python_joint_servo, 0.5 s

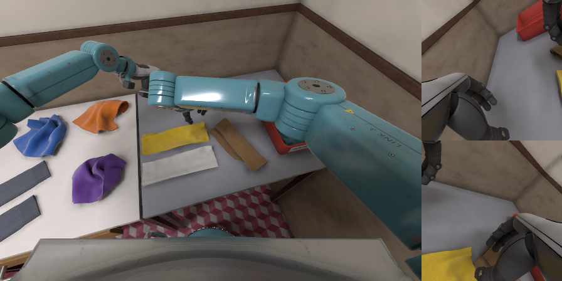R joints 83 -7 -89 76 39 -104 115, 519 52 127, 4 2 -100, 81 -58 2, 39, tips 15 20 124, 21 74 125, 4 74 125. L joints 80 40 -78 74 84 -47 -9, 633 199 128, 2 -6 -100, -78 62 -5, 43, tips 15 -18 124, 21 -76 125, 4 -76 125. Torso joints 293. Base. Head 0 57. Camera 144 0 554, 54 0 -84, 0 -100 0
right.servo_j([1.442, -0.121, -1.560, 1.320, 0.689, -1.820, 2.003])
right.gripper.move(0.039)
right.move_thumb(0.015, 0.020, 0.124)
right.move_index(0.021, 0.074, 0.125)
right.move_middle(0.004, 0.074, 0.125)
left.servo_j([1.391, 0.698, -1.354, 1.286, 1.463, -0.822, -0.151])
left.gripper.move(0.043)
left.move_thumb(0.015, -0.018, 0.124)
left.move_index(0.021, -0.076, 0.125)
left.move_middle(0.004, -0.076, 0.125)
torso.move(0.293)
base.move(0.000, 0.000, 0.000)
head.move(-0.001, 1.000)

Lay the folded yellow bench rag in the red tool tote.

right.servo_j([1.427, -0.046, -1.606, 1.413, 0.647, -1.682, 1.880])
right.gripper.move(0.040)
right.move_index(0.021, 0.073, 0.125)
left.servo_j([1.342, 0.817, -1.401, 1.555, 1.130, -0.795, 0.360])
left.gripper.move(0.044)
left.move_index(0.021, -0.075, 0.125)
